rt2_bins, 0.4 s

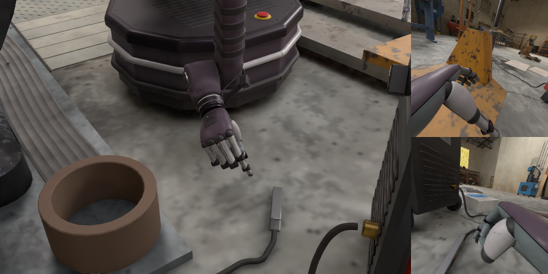R 592 -271 109, 62 17 -76, 66 -64 39, 0, tips 22 47 89, 16 42 141, 7 35 80, -9 32 70, -22 31 63. L 480 438 258, 72 -31 -62, -50 -85 -16, 114, tips 15 24 137, 21 -109 141, 4 -109 141, -13 -110 136, -28 -111 118. Camera 1180 -742 742, -69 43 -59, 54 84 -2

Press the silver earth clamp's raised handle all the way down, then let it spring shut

0 180 135 106 128 128 128 255 128 128 128 128 128 128 128 128 128 128 128 128 128 128 128 128 128 128 128 128 128 0 128 128 128 128 128 128 128 128 128 128 128 128 128 128 128
